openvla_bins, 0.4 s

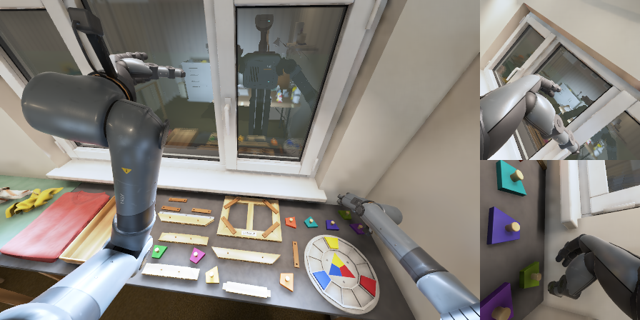R 546 233 805, 45 38 80, -62 -51 59, 43, tips 17 17 124, 26 76 124, 6 76 125, -13 40 67. L -180 -207 359, 52 -48 71, 84 41 -35, 96, tips 17 13 122, 29 -106 123, 6 -107 125, -18 -107 121. Base. Camera 770, 0 -78 -63

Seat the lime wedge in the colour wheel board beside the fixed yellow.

128 130 131 127 127 129 115 128 128 128 128 128 128 128 128 128 128 128 128 128 128 128 128 128 128 255 128 128 128 128 128 128 128 128 128 128 128 128 128 128 128
